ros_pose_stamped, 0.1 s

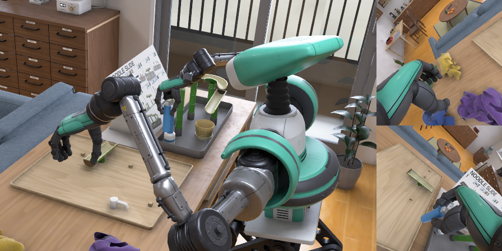R 438 -186 227, 1 1 -100, 100 0 1, 16, tips 15 29 124, 24 61 125, 7 60 126, -10 41 57, -22 41 52. L 432 388 370, 0 -1 -100, -100 -1 0, 50, tips 15 -14 124, 21 -79 126, 4 -80 125, -12 -80 122, -27 -82 109. Base. Camera -63 1220 975, 25 -84 -47, -94 -33 9
right_pose: {position: {x: 0.4379, y: -0.1860, z: 0.2268}, orientation: {x: 0.706, y: 0.708, z: 0.006, w: 0.001}}
right_gripper: {position: 0.0158}
right_thumb: {thumb_x: 0.0153, thumb_y: 0.0294, thumb_z: 0.1243}
right_index: {index_x: 0.0238, index_y: 0.0608, index_z: 0.1255}
right_middle: {middle_x: 0.0070, middle_y: 0.0596, middle_z: 0.1256}
right_ring: {ring_x: -0.0096, ring_y: 0.0414, ring_z: 0.0568}
right_little: {little_x: -0.0216, little_y: 0.0408, little_z: 0.0518}
left_pose: {position: {x: 0.4324, y: 0.3878, z: 0.3703}, orientation: {x: 0.710, y: -0.704, z: 0.003, w: 0.002}}
left_gripper: {position: 0.0504}
left_thumb: {thumb_x: 0.0153, thumb_y: -0.0141, thumb_z: 0.1243}
left_index: {index_x: 0.0209, index_y: -0.0792, index_z: 0.1256}
left_middle: {middle_x: 0.0041, middle_y: -0.0796, middle_z: 0.1251}
left_ring: {ring_x: -0.0124, ring_y: -0.0803, ring_z: 0.1216}
left_little: {little_x: -0.0275, little_y: -0.0820, little_z: 0.1093}
base: {forward: 0.0000, left: 0.0000, turn_left: 0.000}

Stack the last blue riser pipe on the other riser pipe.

right_pose: {position: {x: 0.4493, y: -0.2366, z: 0.2485}, orientation: {x: 0.707, y: 0.708, z: 0.005, w: 0.002}}
right_gripper: {position: 0.0009}
right_thumb: {thumb_x: 0.0164, thumb_y: 0.0487, thumb_z: 0.1182}
right_index: {index_x: 0.0218, index_y: 0.0498, index_z: 0.1216}
right_middle: {middle_x: 0.0062, middle_y: 0.0496, middle_z: 0.1214}
right_ring: {ring_x: -0.0106, ring_y: 0.0424, ring_z: 0.0558}
right_little: {little_x: -0.0216, little_y: 0.0418, little_z: 0.0508}
left_pose: {position: {x: 0.4326, y: 0.3879, z: 0.3702}, orientation: {x: 0.710, y: -0.704, z: 0.003, w: 0.001}}
left_gripper: {position: 0.0505}
left_thumb: {thumb_x: 0.0152, thumb_y: -0.0133, thumb_z: 0.1244}
left_index: {index_x: 0.0209, index_y: -0.0791, index_z: 0.1256}
left_middle: {middle_x: 0.0041, middle_y: -0.0797, middle_z: 0.1253}
left_ring: {ring_x: -0.0124, ring_y: -0.0804, ring_z: 0.1216}
base: {forward: 0.0000, left: -0.0001, turn_left: 0.000}
